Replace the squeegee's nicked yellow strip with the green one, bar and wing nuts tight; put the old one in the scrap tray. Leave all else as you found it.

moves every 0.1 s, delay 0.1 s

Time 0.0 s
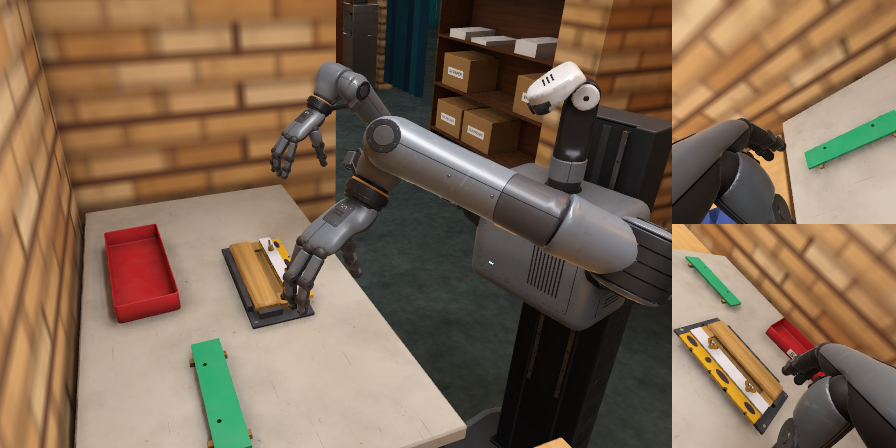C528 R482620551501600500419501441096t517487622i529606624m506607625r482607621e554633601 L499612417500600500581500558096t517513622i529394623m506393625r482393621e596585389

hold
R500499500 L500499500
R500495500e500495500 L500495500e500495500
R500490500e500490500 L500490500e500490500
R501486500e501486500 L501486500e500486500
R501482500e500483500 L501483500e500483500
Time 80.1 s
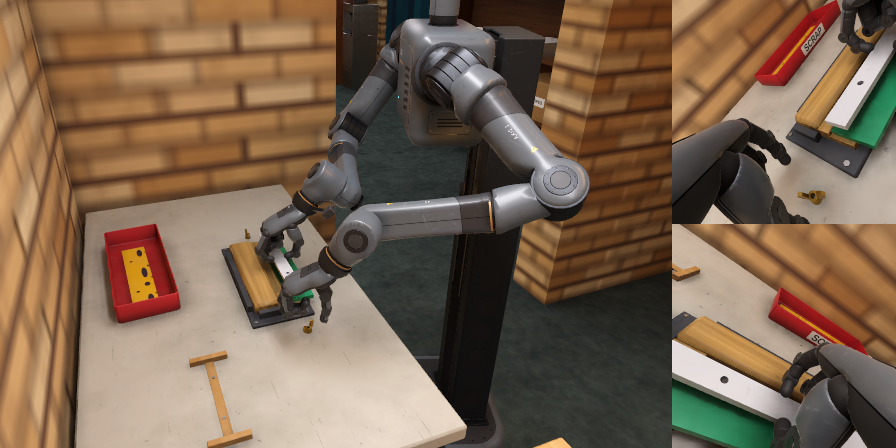C528 R470663515495600496402494480011t517527608i526565609m506545563r486543556e509616612 L487662462500600500600500498038t517491624i527416625m506456575r487459567e598593461

hold
R500505500
R499509500
R500508500
R500504500
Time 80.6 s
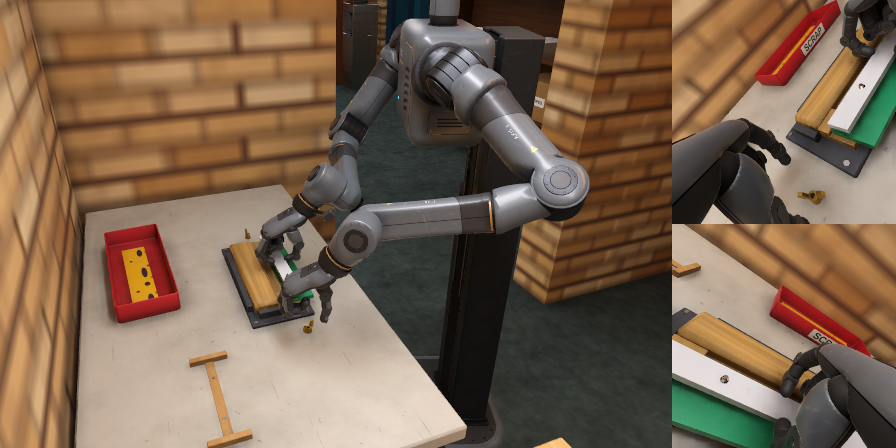C528 R469665515495600497402494480011t517527608i526565609m506545563r486543556e509616612 L487662462500600500600500498038t517491624i527416625m506456575r487459567e598593461

hold
hold
hold
Rt501507497i499492496 Lt500496500i500506500
Rt501500500i500499500 Lt500491500i499511500
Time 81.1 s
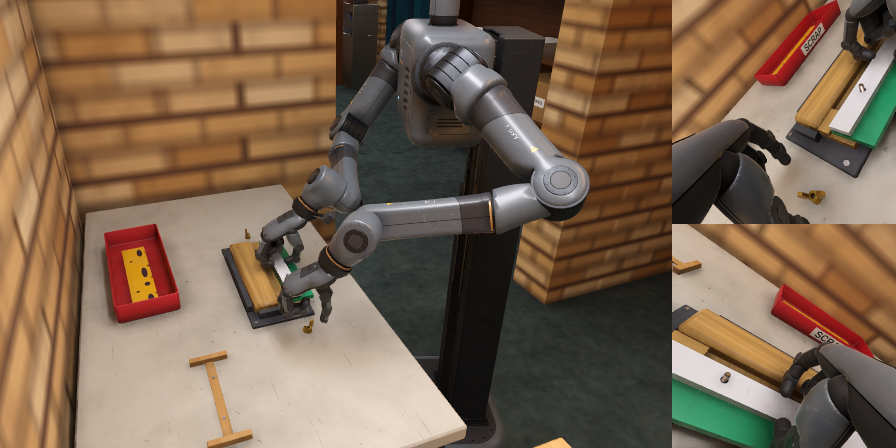C528 R469666515495600496402494480011t517527608i526565609m506545563r486543556e509616612 L487662462500600500600500498038t517491624i527417625m506456575r487459567e598593461

Rt500499500i500501500 Lt500490500i499512500
Rt500498500i500502500 Lt500491500i499511500
Rt500497500i500503500 Lt500492500i500505500
Rt500495500i501506500m500499503r500499503 Lt500502500
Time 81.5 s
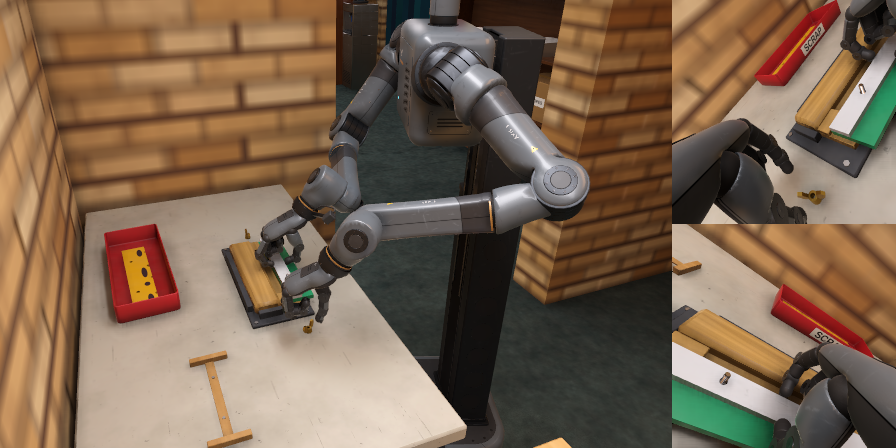C528 R469666515495600496402494480013t517526608i526566610m506545563r486543556e509616612 L487662462500600500600500498021t517481624i526430625m506456575r487459567e598593461

Rm500500506r500499505 Lt500497499i499507499m500500499r500500499
Rm500500507r500499505 Lt500498500i500502500m500500501r500501500
Rm500500506r500499505 Lt500495500
Rm500500505r500499505 Lt500498500i500501500m500500501
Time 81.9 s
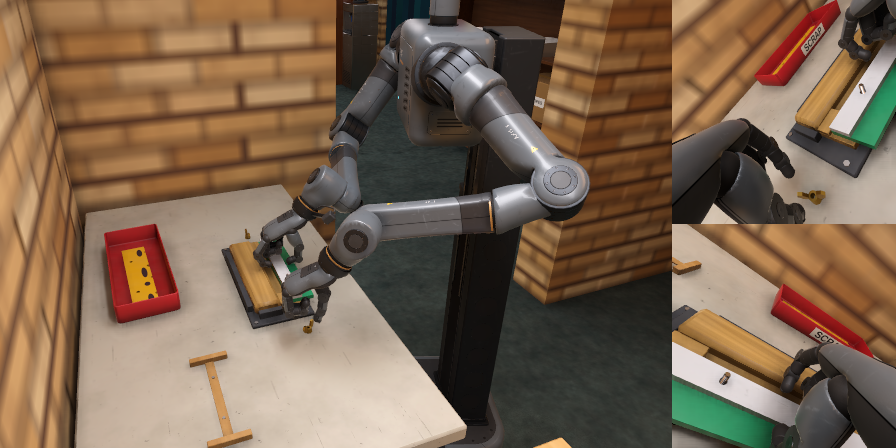C528 R469666515495600496402494480020t517521608i526571610m506545569r487542561e509616612 L487662462500600500600500498016t517478624i525434625m506456575r487460567e598593461

R500499500t501500500i500500499m500499504r500499505 Lt500491498i499508498m500500498r500499498
R500497500 Lt500498500i500499500m500500499r500499500
R500490501500501500500m500500502
R499481503m500500501 Lm500500501r500500501
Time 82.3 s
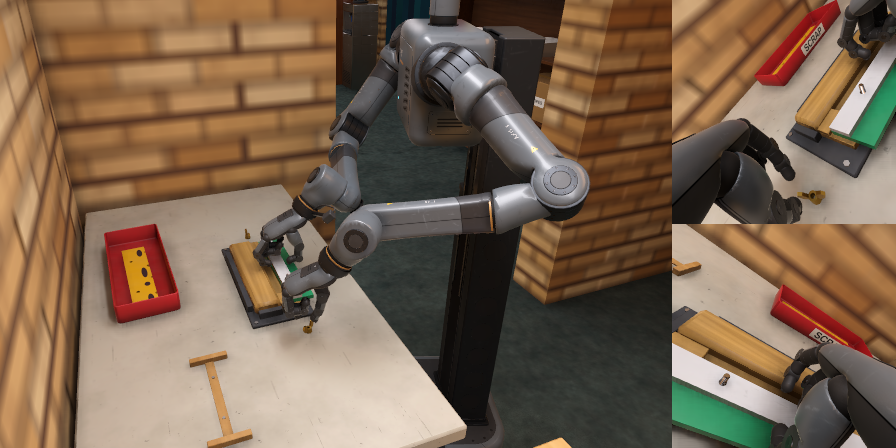C528 R469665515495600497402494480020t517521608i526571609m506544574r487541566e509616612 L487662462500600500600500498009t517472623i525437624m506456574r487459566e598593461

R493478512500502500500
R485483527500502500500e492497523
R478491540500502500500e493497534
R474497546500502500500e496497538
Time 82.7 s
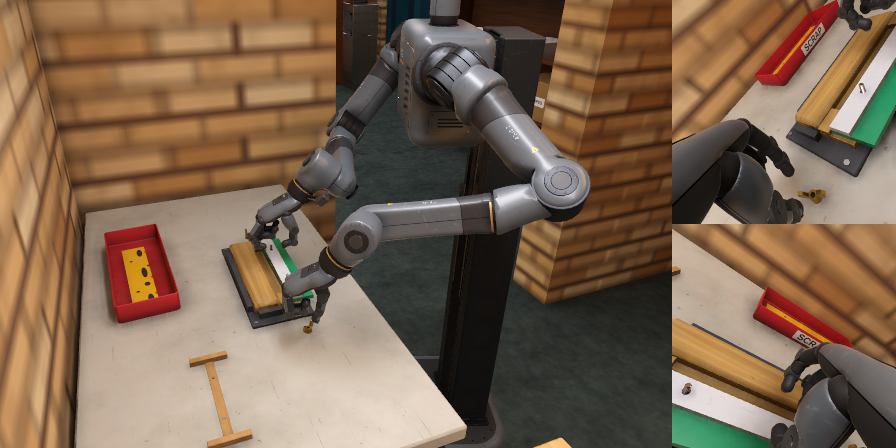C528 R465658523494600497402494483020t518521608i526571609m506544575r487541566e507615617 L487662462500600500600500498013t517474624i525433625m506456575r487459567e598593461

R474500548500503500500e499497539
R474501547500503500500e501496537
R474501546500502501500e502494536
R475501546500502501500e503493534
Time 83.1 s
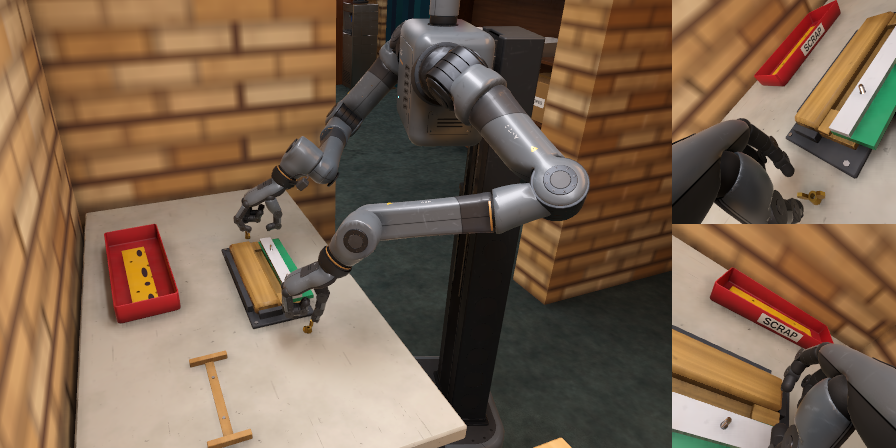C528 R453658543494600496401494487020t517521608i526571609m506544575r487541566e506614634 L487662462500600500600500498013t517474624i525433625m506456575r487459567e598593461

R476502544500503500500e504492530
R478503539e504492525
R483507531500502500500e504495519
R489514521
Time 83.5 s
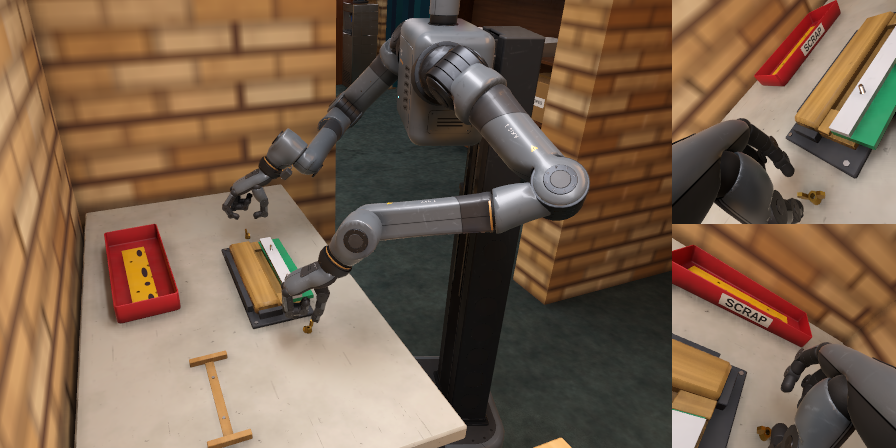C528 R443659561494600496401494490020t517521608i526571609m506544575r487541566e508611647 L487662462500600500600500498013t517474624i525433625m506456575r487459567e598593461

R494518511500502500500
R498517505
R500512501
hold
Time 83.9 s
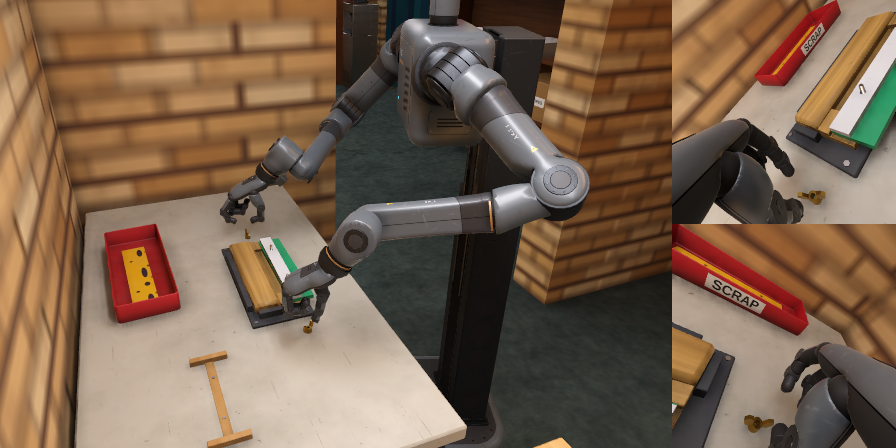C528 R440666565494600497400494492020t517521608i526571609m506544575r487541566e510611650 L487662462500600500600500498013t517474624i525433625m506456575r487459567e598593461

hold
hold
R501506500t500505500i500495500 L500506500500499500500t500494500i500505500
R502511500 L499511499500498500500
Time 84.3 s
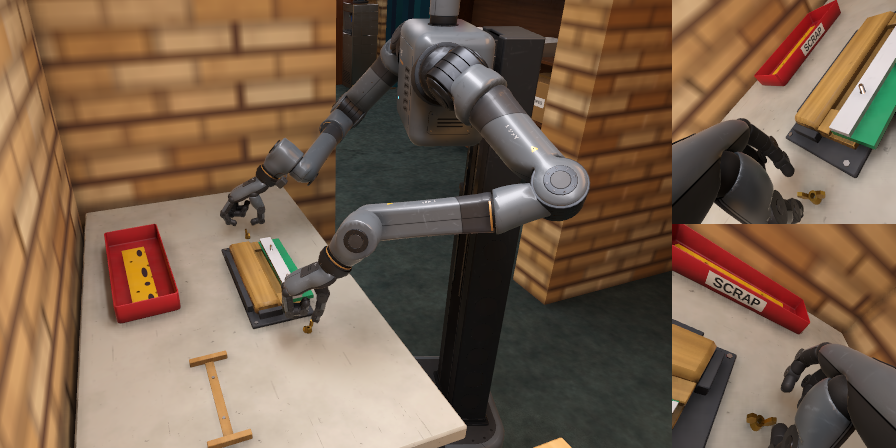C528 R440667565494600496401494492020t518521608i526571609m506544575r487541566e510612649 L487662462500600500600500498013t517474624i525433625m506456575r487459567e598593461

R503514501500501500500 L499513499500498500500t500494500
R502513501i500495500 L499512500500498500500t500495500i500505500
R501509501t500501500i500495500 L500509500t500495500i500505500
R501505501t500502500 L500505500i500505500
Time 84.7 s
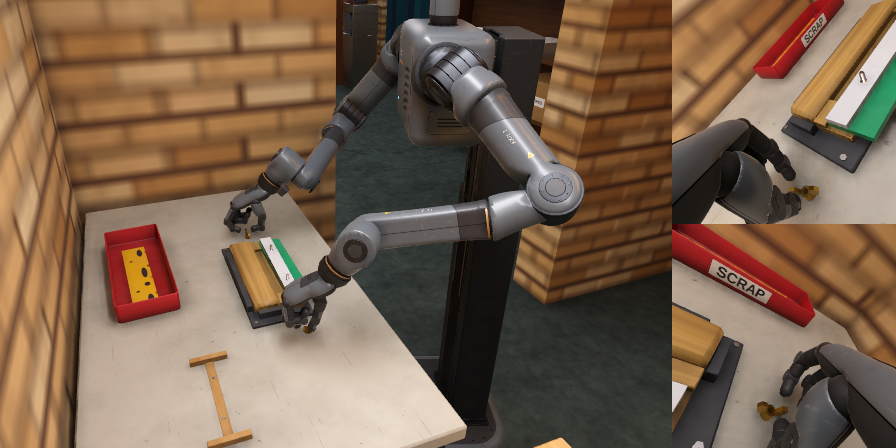C528 R441672565494600496400494493012t518526608i526565609m506544575r487541566e512613648 L487668462500600500600500501003t517467624i525439625m506456575r487459567e598597463

Rt500503500i500495500 Lt500495500i500505500
Rt500504500i500495500 Lt500495500i500505500
Lt500495500i500505500
Rt500503500i500495500 Lt500498500i500504500
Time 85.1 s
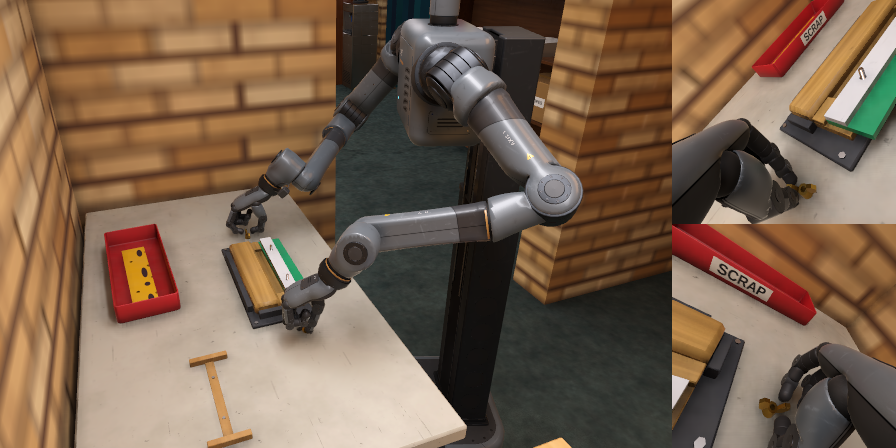C528 R442673565494600496400494493005t518529608i525559609m506544575r487541566e512614648 L487668462500600500600500501000t517462624i524444625m506456575r487459567e597598464

Rt500503499i500495500 Lt500496498i499505498m500500499r500500499
Ri500495500 Lt501492497i499509496m500500497r500500497
Rt500504500i500495500 Lt501489496i499510495
Rt500504500 Lm500500497r500500497
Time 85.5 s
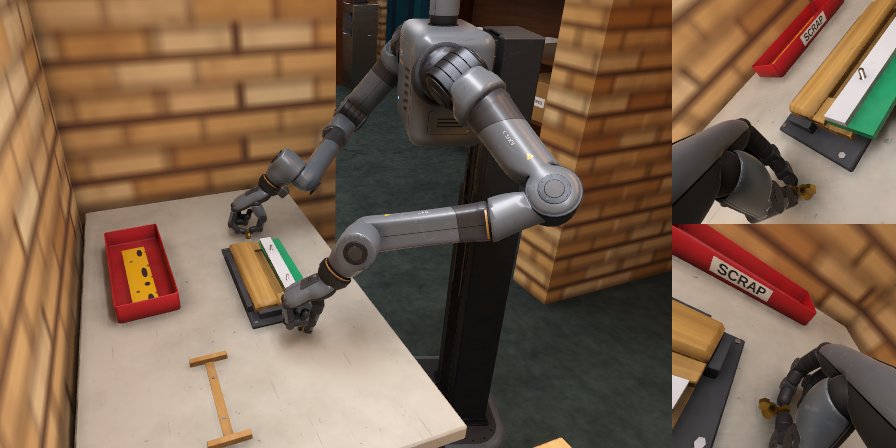C528 R442673565494600496400494493000t518533607i525553609m506544575r487541566e512614648 L487668462500600500600500501000t516461623i524447625m506456573r487459565e597598464

Rt500504500 Lt502489496i499510496m500500497r500500497
Rt500500499 Lm500500497
Rt500502499i500497498m500500499r500500499 Lt503490497m500500497r500500497
Rt501504498i500495497m500500497r500500497
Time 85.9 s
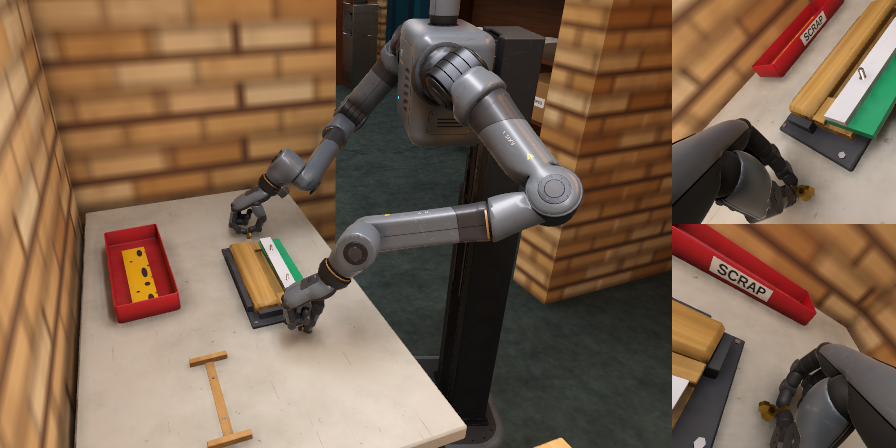C528 R442673565494600496400494493000t517535607i524552609m506544575r487541566e512614648 L487668462500600500600500501000t516459623i524446625m506456569r487459562e597598464

Rt501505497i500495496 Lm500500497r500500497
R500499500t501506498i500494497m500500497r500500497 L500499500
R500494500500498500500m500500497r500500497 L500495500
R500487500500494500500m500500497e494492508 L500489500m500500497r500499498
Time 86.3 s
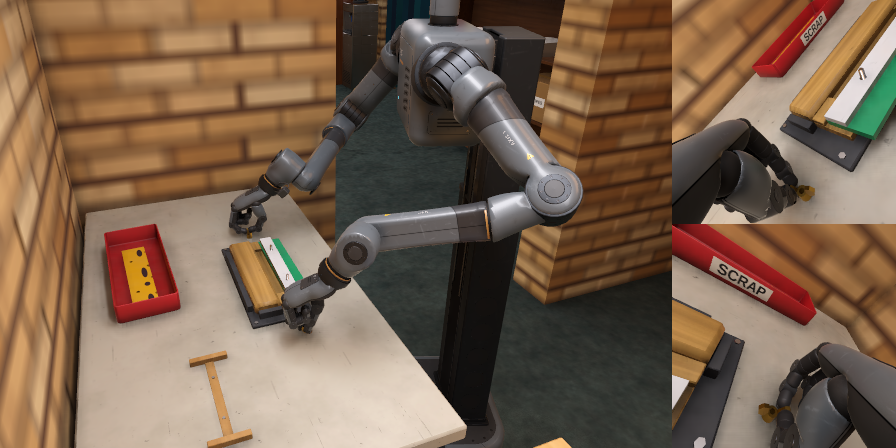C528 R442673565494600496400494493000t517535607i524551609m506544571r487541563e512614648 L487668462500600500600500501000t516460623i524447625m506456566r487459559e597598464

R500480499500491500500m500500497r500500497e492487512 L500483501
R501475498500488500500 L500478503
R504474495500485500500m500500497r500500497 L499476509500501500500t504490497m500499499r500499499
R508476490500483500500 L496475517
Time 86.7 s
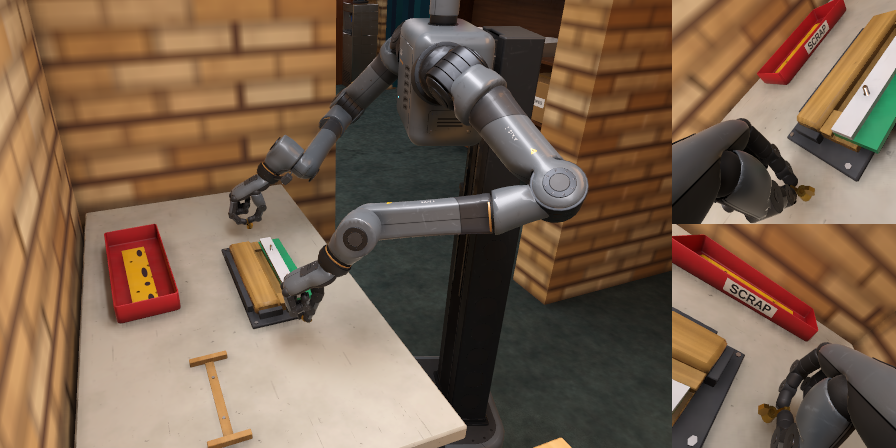C528 R442664565495600496403494478000t517535608i524551609m506544568r487541560e509609653 L487660462500600500600500501000t516460623i524447625m506456564r487458557e598595463

R513484482500482500500 L495482526500501500500
R517491476500482500500m500500497r500501498 L494490532500501500500
R520497473500483500500 L494496532
R521500472500484500500 L494500530500501500500
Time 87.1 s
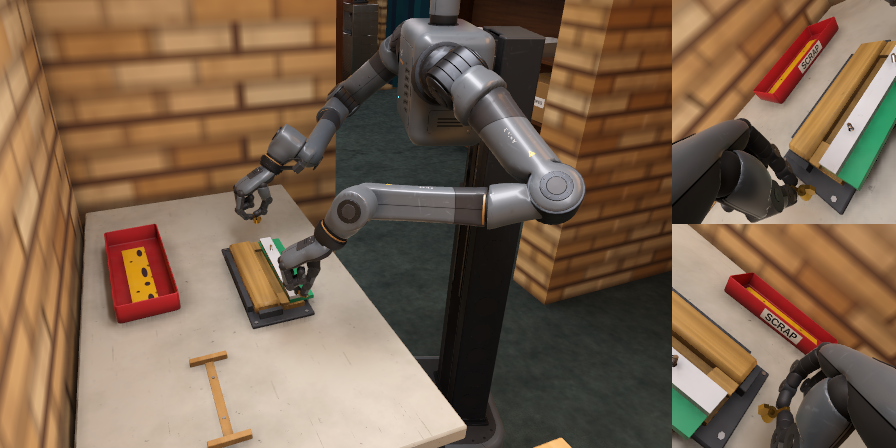C528 R448658556495600495412493453000t517535608i524551609m506544565r487541557e506605655 L484654474500600500600500499000t516460623i524446625m506455563r486458556e598596463

R520501473500485500500e491497493 L494501527
R518500476500486500500 L495501524500501500500
R514500480499488499500 L497501520
R512501484499491499500 L497500516
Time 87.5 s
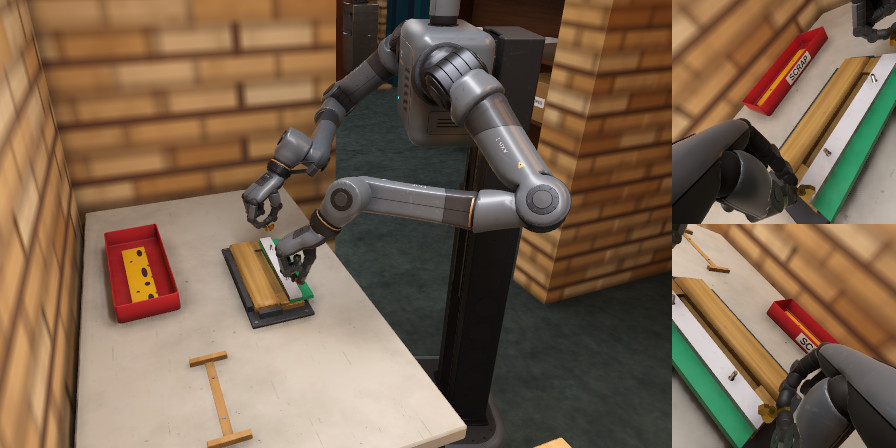C528 R457658546497600494425494435000t517535608i524551609m506544564r487542557e503604652 L482654485500600500600500498000t516460623i524446625m506455563r486458556e594602466

R509501488500493500500 L498500513501501500500
R507500491500495500500 L498500510
R504500495 L499500505
R501500499500499500500 L500500502
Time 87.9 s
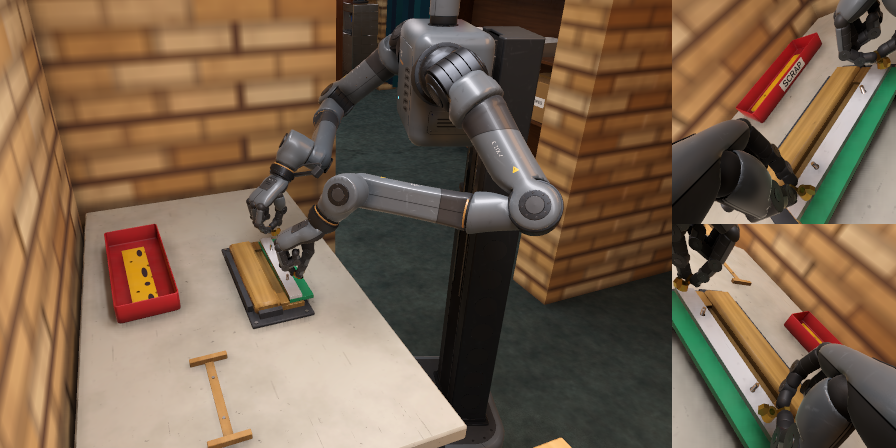C528 R461659541498600494431494428000t517535608i524551609m506544564r487542557e501603649 L481654490500600500600500497000t516460623i524446625m506455563r486458556e592605467

R500500500
hold
R500499499 L499500500
R499500492500502499500 L495500504501498501500
R498501485499503498500 L490501509502496503500
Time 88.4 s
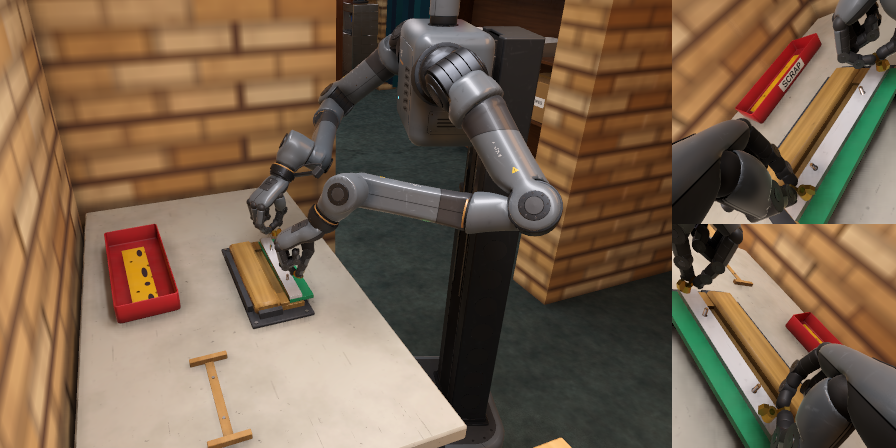C528 R461659541498600494431494428000t517535608i524551609m506544564r487542557e501603649 L481654490500600500600500497000t516460623i524446625m506455563r486458556e592605467

R497501482499503498500 L487502510502495504500
R497502484500503499500 L488502509502496503500
R498503489500502499500 L491502507502498502500
R499504493 L494503504501499501500
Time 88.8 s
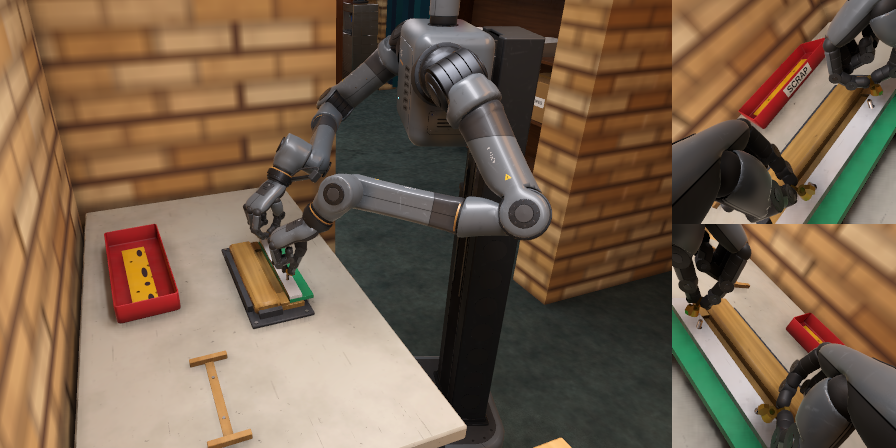C528 R460659534500600493428495431000t517535608i524551609m506544564r487542557e500605642 L476655494495600503600504503000t516460623i524446625m506455563r486458556e589611471

R499503496 L496503502
R498503499 L498503501
R498503500 L499503500
R499503500 L499503499
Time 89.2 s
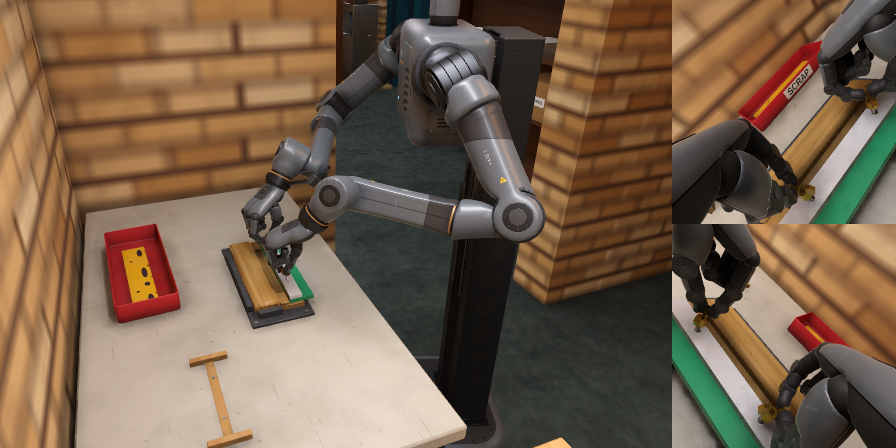C528 R459661532500600493428496431000t517535608i524551609m506544564r487542557e500606640 L473656495495600504600505504000t516460623i524446625m506455563r486458556e587612472

R500504500 L500504499
R501504500 L501504500
R501503500
hold
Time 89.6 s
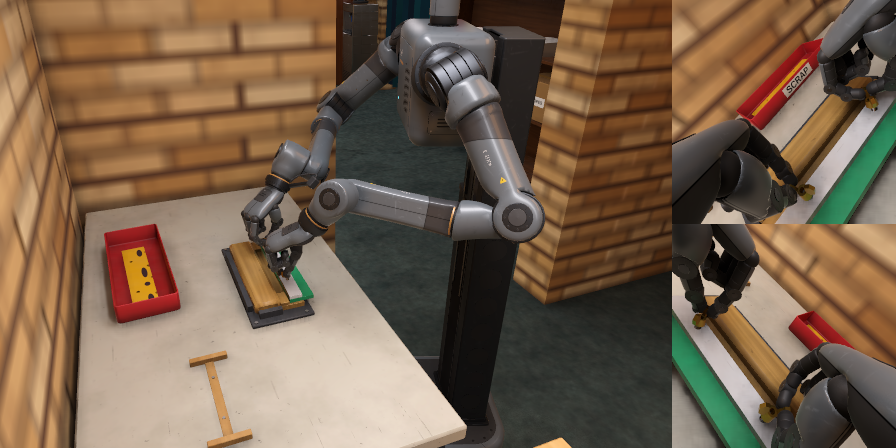C528 R459662532500600493428495431000t517535608i524550609m506544564r487542557e500607639 L474658495495600504600505504000t516460623i524446625m506455563r486458556e588613473

L500500500
hold
hold
R500501500t503507497i500493496m500501500r500501500 L500501501
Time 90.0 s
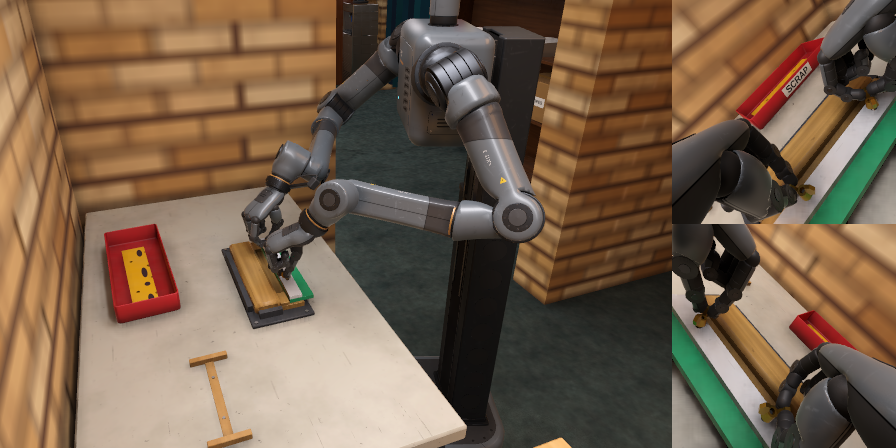C528 R459663532500600493428495431000t517535608i524550609m506544564r487542557e500607639 L474658495495600504600505504000t516460623i524446625m506455563r486458556e588613473

R500502501 L500502501
L500502500
Lt505490497
R500501500
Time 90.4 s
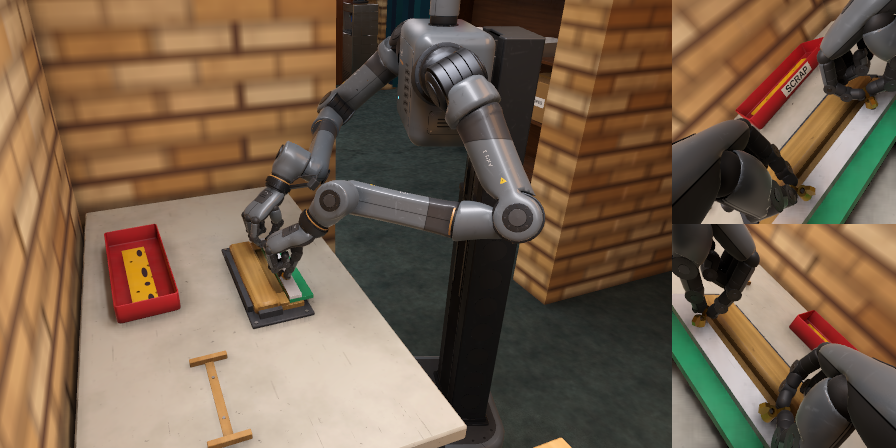C528 R459663532500600493428495431000t517535608i524550609m506545564r486543557e500607639 L474658495494600504600505504000t516460623i524447625m506455563r486458556e588613473

hold
Rt502505498i500495497 Lt503492498i499508497
Rt501502499i500498499 Lt501497499i500503499
Rt500499500i500501500 Lt500501500i500499500
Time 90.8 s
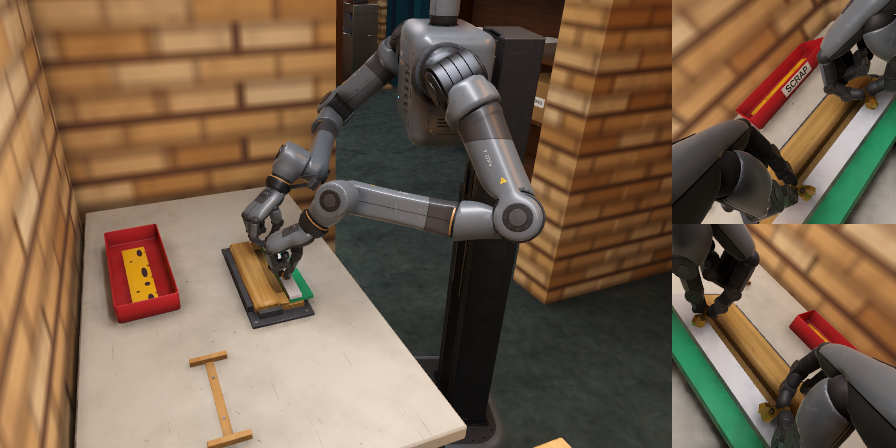C528 R459663532500600493428495431000t517535608i524550609m506545564r486543557e500607639 L474658495494600504600505504000t517460624i524447625m506455563r486458556e588613473

Rt500498500 Lt500501500i500499500
Rt500497500i500502500 Lt500502500i500498500
Rt500497500i500503500 L500500500t500502500i500498500
Rt500495500i501508500m500500502r500499502 Lt501506500i501494500m500500502r500501502
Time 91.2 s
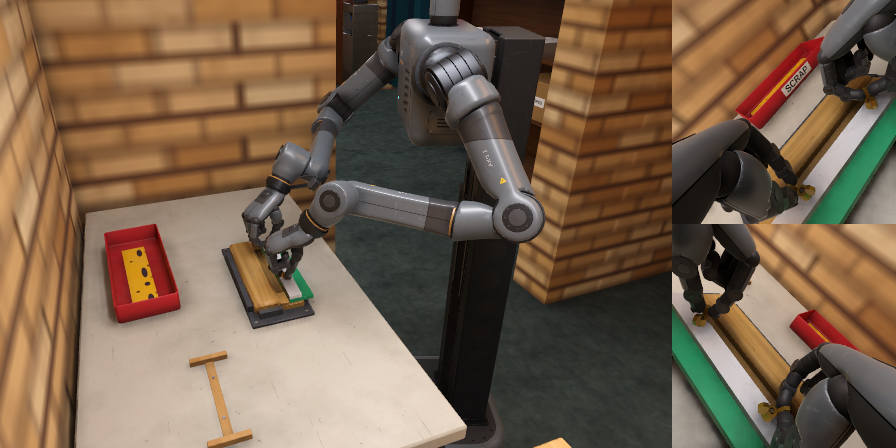C528 R459663532500600493428495431000t517533608i524552609m506545564r486543557e500607639 L474659495495600504600505504000t516462624i524445625m506455563r486458556e588613473

Rt500490500i501514500m500499505r500499505 Lt501512500i501489500m500501506r500501505
Rt500488500i501516500m500498507r500499505 Lt500516500i501485500m500502507r500500506
Rt500492500m500499507r500499505 Lt500518500i502483500m500501507r500501505
Rt501498500m500500506r500499505 Lt500518500i502482500m500500506r500501505
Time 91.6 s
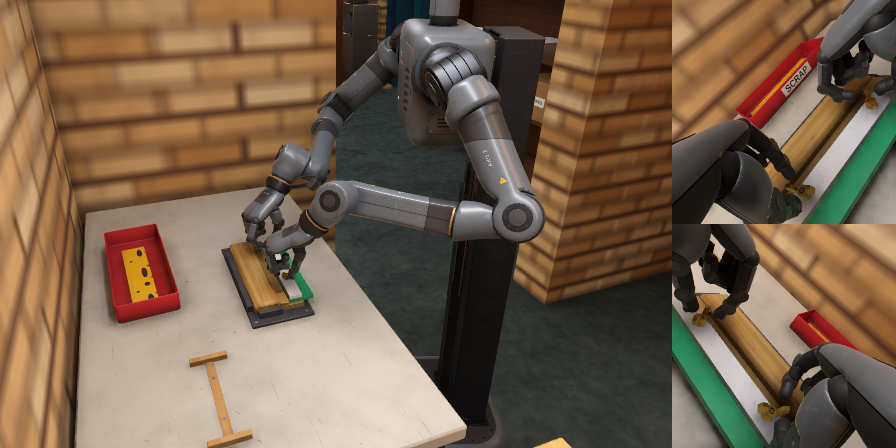C528 R459663532500600493428495431013t517524608i526565609m506544568r487541561e500607639 L474659495495600504600505504010t517473624i525435625m506456568r487459560e588613473

Rr500499505 Lt500518500i502482500r500501504
Lt500513500
Rm500500501 Lm500500501r500500502
Rm500500501
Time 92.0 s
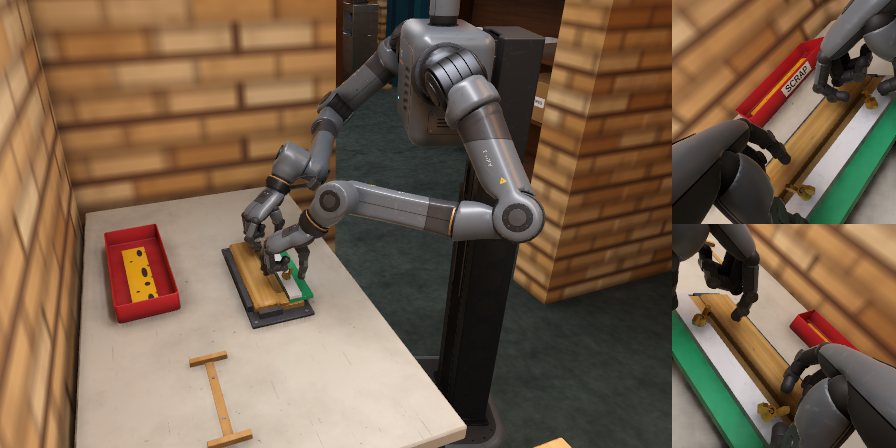C528 R459663532500600493428495431018t518522608i526570609m506544574r487540566e500607639 L474659495495600504600505504042t517493624i527413625m506456574r487459566e588613473

hold
hold
R500498500 L500498500
R501494500 L501495501
R503486501502499500500e493491502 L504492502499501499500
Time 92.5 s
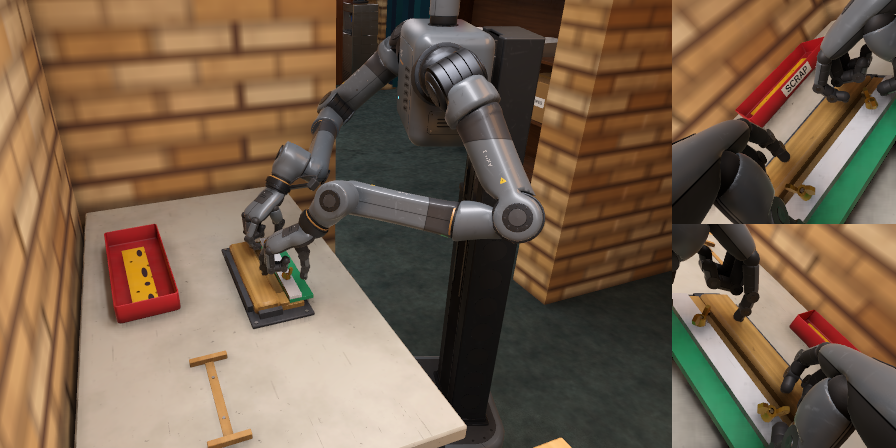C528 R459663532500600493428495431018t518522608i526570609m506544575r487540567e500607639 L474658495495600504600505504046t517496624i527412625m506457574r487460567e588613473

R505480502503498500500e490488503 L509490504498503497500
R511482504504497500500 L512492505498504497500
R516489507504497500500 L513495506498504498500
R517494508503498500500 L513496506498503498500
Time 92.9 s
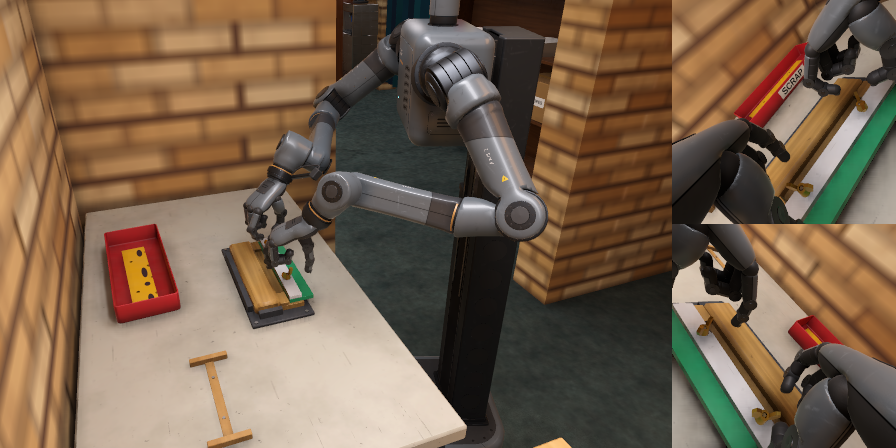C528 R461656533500600497429498429018t518522608i526570609m506544575r487540567e498603641 L477655497498600502600502501046t517496624i527411625m506457574r487460567e589611471

R514496507502499500500 L512497505499502498500
R508498504 L506499503
hold
hold
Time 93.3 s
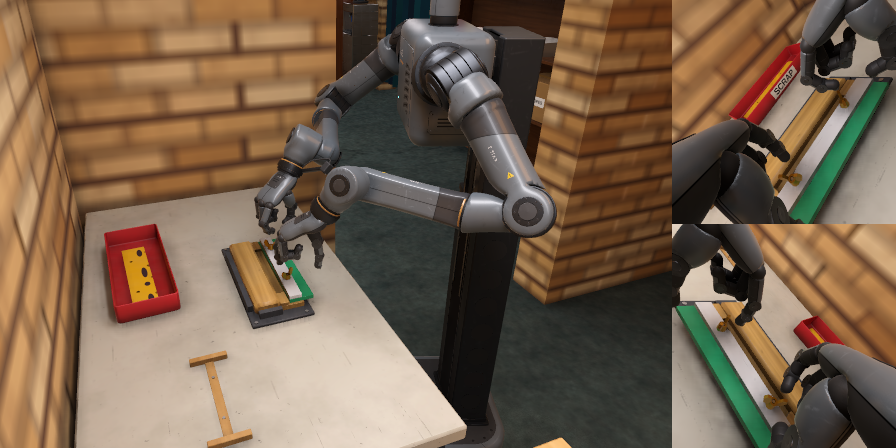C528 R467654536500600500431500428018t518522608i526570609m506544575r487540567e498603644 L481654499500600500600500497046t517496624i527411625m506457574r487460567e591609470

L500500500
R501500502t499497500i500503500 L501500500
R506501511500499500500t500492501i501508500 L503504501
R510503519t500487508i501513508 L504509502
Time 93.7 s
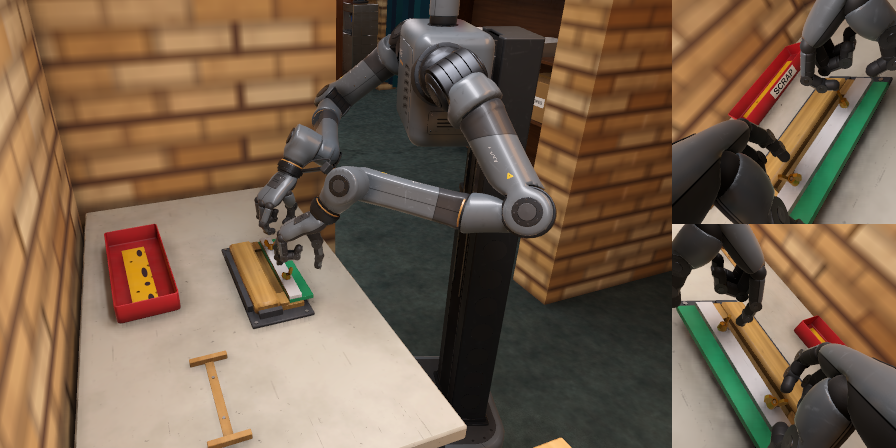C528 R467654536500600500431500428019t518522608i526571609m506544575r487540567e498603644 L481654499500600500600500497046t517496624i527411625m506457574r487460567e591609470

R511507521t500485514i501513514 L503510502
R509510518 L501509500
R504512510i501505506 L501509499
R501513501 L501507499
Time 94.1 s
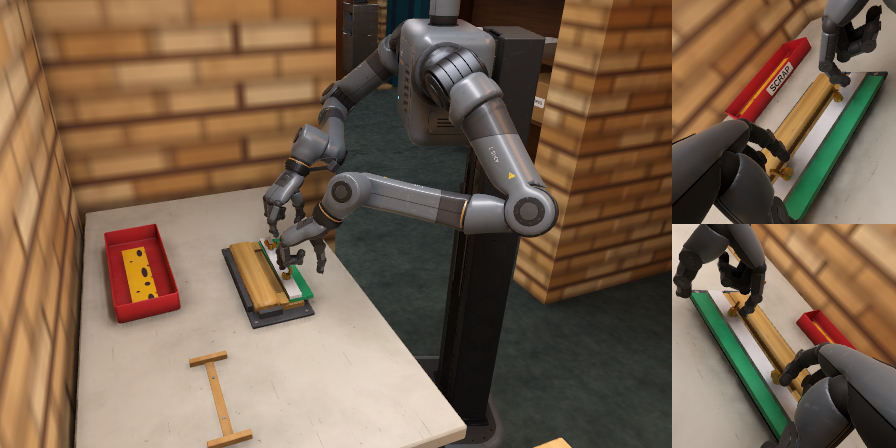C528 R471657544500600500432500427042t517506620i527587622m506544575r487540567e503604652 L483658499500600500600500497046t517496624i527411625m506457574r487460567e593609472

R501509496t500499501e499501496 L504504500
R503503493 L507502502
R504500492 L510500503
R504499490 L511499502
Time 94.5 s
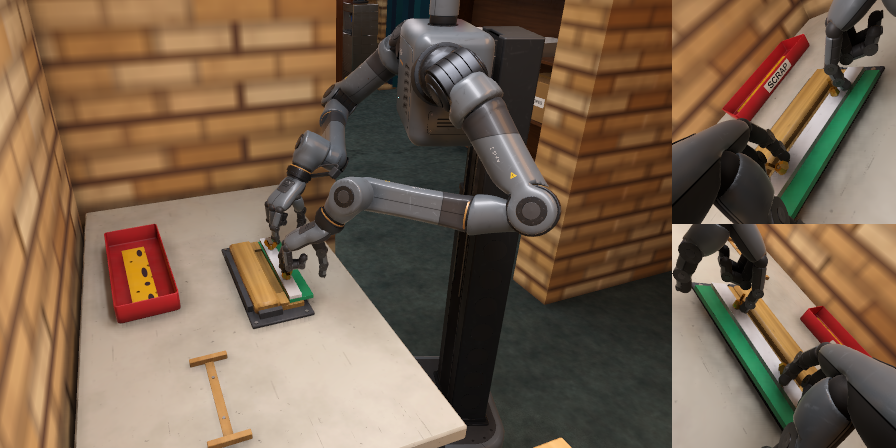C528 R472661543500600500432500427045t517504622i527588623m506544575r487540567e503605651 L484660499500600500600500497046t517496624i527411625m506457574r487460567e595609473

R501499489 L510499499
R498500488i500502500 L509500496
R495501488 L508501492
R493501490 L507501490
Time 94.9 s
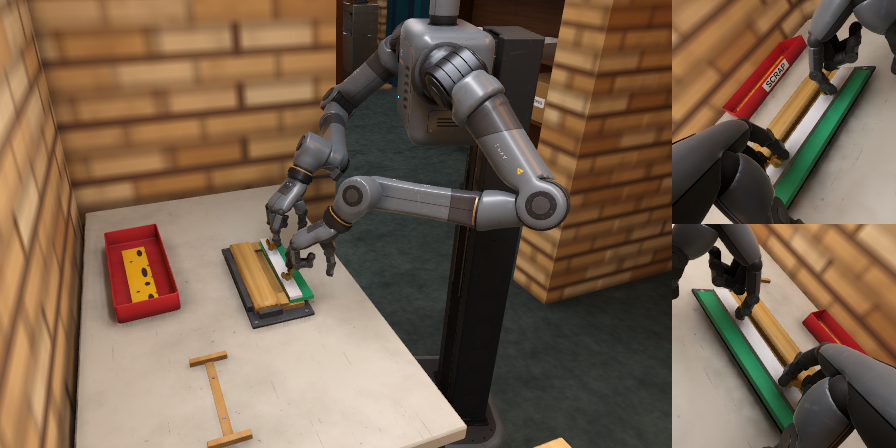C528 R472660539500600500431500427045t517504622i527586624m506544575r487540567e502606647 L488659500500600500600500497047t517496624i528408625m506457574r487460567e599606473

R491501493i500504500 L503501488i499504501
R489500497i500505500 L499500487
R488500500 L496500488i499505500
R488500504i500505500 L493500488
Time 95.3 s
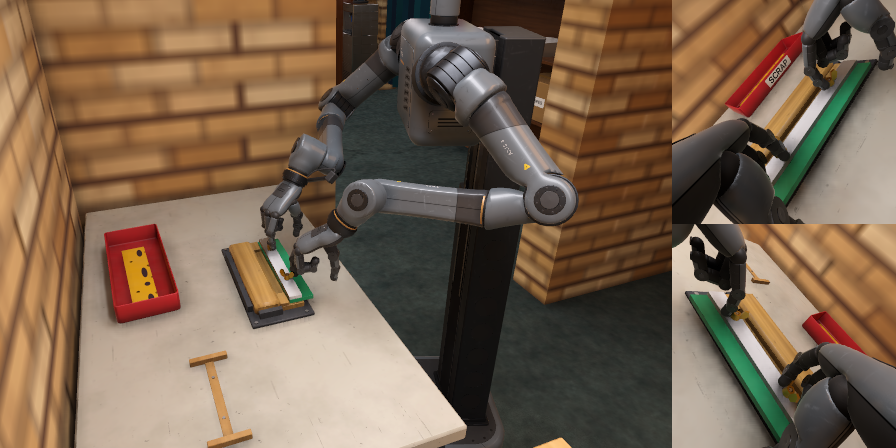C528 R470660536500600500432500427045t517504622i527587624m506544575r487540567e501606644 L490660495500600500600500497046t517496624i527411625m506457574r487460567e601603472

R490500507 L491500490499500500500
R491500510 L489501493i500499500
R493500512 L488501496i500497500
R495501513i500498500 L488501499i500496500
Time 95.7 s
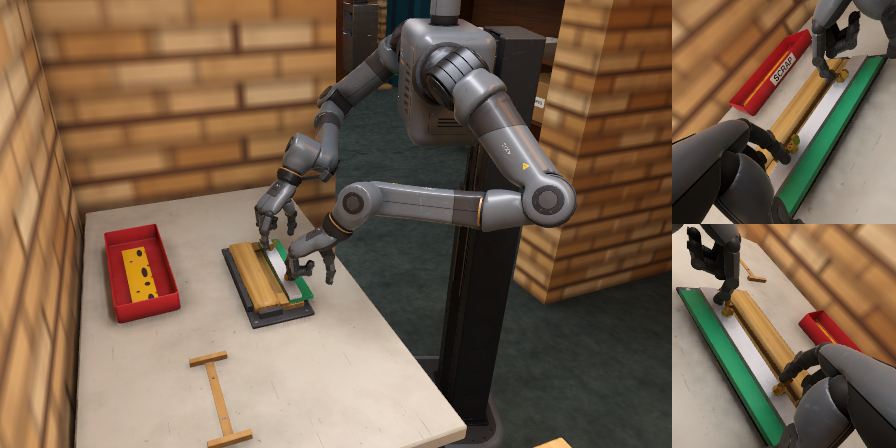C528 R466660538500600500432500427048t517504622i528593624m506544575r487540567e500604645 L487659492499600500600501497044t517496624i527415625m506457574r487460567e598603470

R499501513 L488501503i500495500
R503501513i499495500 L489501507i500495500
R506501511i499493500 L492501510i500494500
R508501509i499492501 L495500512i500495499
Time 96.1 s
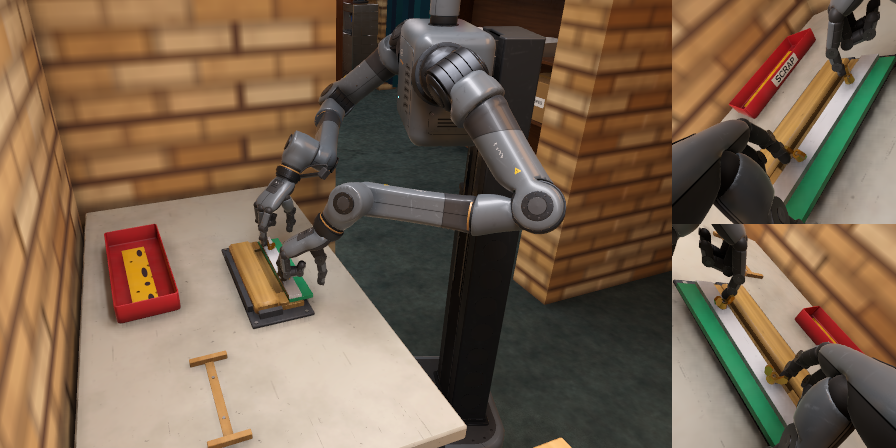C528 R466660543500600500432500427049t517504622i528595623m506544575r487540567e501604650 L483660492500600500600500497045t517496624i527414625m506457574r487460567e594606469

R511500506i499492501 L499500513
R513500502i499492501e502500503 L503499512
R513500498 L506499511
R511500494 L508499509
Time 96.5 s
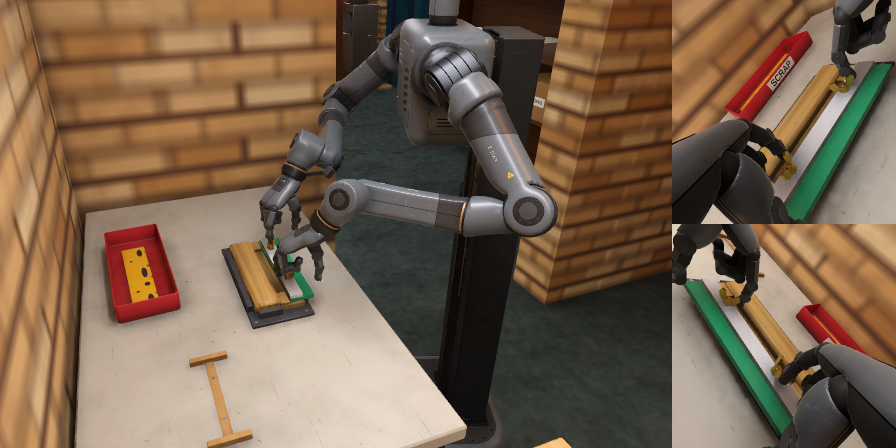C528 R469661545500600500431500427046t517504622i527589624m506544575r487540567e503604652 L482660497500600500600500497047t517496624i528408624m506457574r487460567e592609471

R509500491 L510499507i500501500
R507500490 L512500504i500503501
R505500488i500501499 L512500501i499504501e509492498
R503501487i500502499 L511500498i499506501e509491497
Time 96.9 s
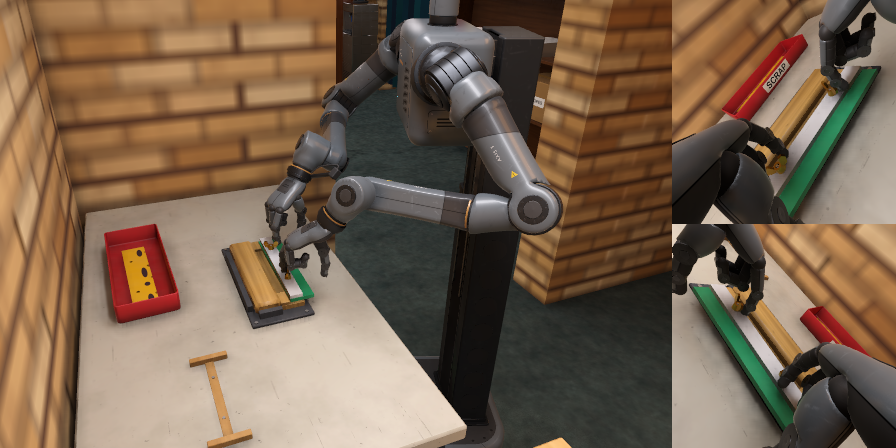C528 R472660542500600500431500428044t517504622i527585624m506544575r487540567e503605650 L485660500500600499600500497048t517496624i528406624m506457574r487460567e596608473

R499501487i500503499 L510501494i499507501
R495501489i500505500 L508501491i499507501
R493501491i501506500 L505501489i499507500
R490501494 L502501488i499507500
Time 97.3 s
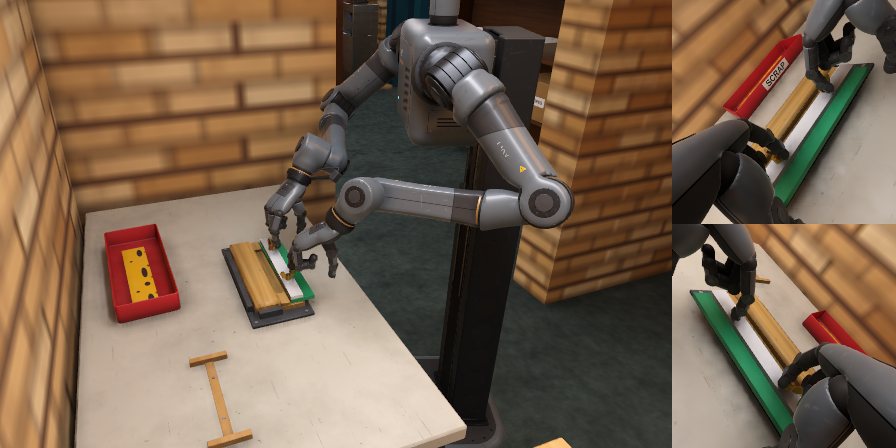C528 R472660538500600500431500427043t517504622i527584623m506544575r487540567e502606646 L489660498500600500600500497047t517496624i528409625m506457574r487460567e599604472

R488500497i501506500 L498500487
R488500500i501506500 L495500488
R488500505 L493500489i500501500
R489500508 L491500491i500499500
